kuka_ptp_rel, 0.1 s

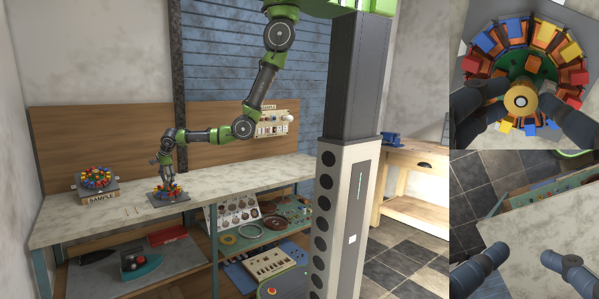R joints 43 -7 138 -35 -106 -137, 267 -477 319, 0 0 -100, 24 97 0, 66, tips 0 -21 146, 12 104 128, -12 21 147. L joints 51 15 73 24 -58 137, 433 604 88, -5 -1 -100, 96 27 -5, 23, tips 0 20 146, 12 -21 147, -12 -20 147. Torso joints 801. Base. Camera -700 905 519, 85 -48 -23, -49 -87 -1

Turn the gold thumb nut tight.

R: GRIP(65.8)
L: PTP_REL {A1 0.53, A2 1.94, A3 -2.82, A4 2.40, A5 -6.83, A6 -11.57}
L: GRIP(6.6)
L: SET_thumb({thumb_x 0.0, thumb_y -2.0, thumb_z -0.7})
L: SET_index({index_x 0.0, index_y 1.7, index_z -0.7})
L: SET_middle({middle_x 0.0, middle_y 1.6, middle_z -0.7})
